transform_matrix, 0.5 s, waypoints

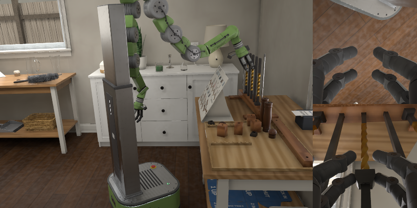R 683 -276 1029, 40 -20 -89, 46 89 1, 21, tips 18 -19 147, 18 18 147, -18 20 147, -18 -20 147. L 75 288 607, -36 -2 -93, -88 -33 34, 20, tips 18 18 146, 18 -18 146, -18 -18 146, -18 18 146. Base. Camera -586 -1644 1402, 38 87 -31, 91 -42 -5
right matrix: -0.794 0.456 0.402 0.683 0.409 0.890 -0.200 -0.276 -0.449 0.006 -0.893 1.029; gripper: 0.021; thumb: 0.018 -0.019 0.147; index: 0.018 0.018 0.147; middle: -0.018 0.020 0.147; ring: -0.018 -0.020 0.147
left matrix: 0.313 -0.881 -0.356 0.075 -0.944 -0.329 -0.017 0.288 -0.102 0.342 -0.934 0.607; gripper: 0.020; thumb: 0.018 0.018 0.146; index: 0.018 -0.018 0.146; middle: -0.018 -0.018 0.146; ring: -0.018 0.018 0.146
base: 0.000 0.000 0.000

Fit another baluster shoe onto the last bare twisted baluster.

right matrix: -0.815 0.452 0.363 0.683 0.413 0.892 -0.183 -0.276 -0.406 0.001 -0.914 0.924; index: 0.018 0.019 0.147; middle: -0.018 -0.007 0.136; ring: -0.018 0.007 0.136
left matrix: 0.313 -0.880 -0.356 0.075 -0.944 -0.329 -0.018 0.288 -0.102 0.342 -0.934 0.607; middle: -0.018 -0.019 0.147; ring: -0.018 0.019 0.147
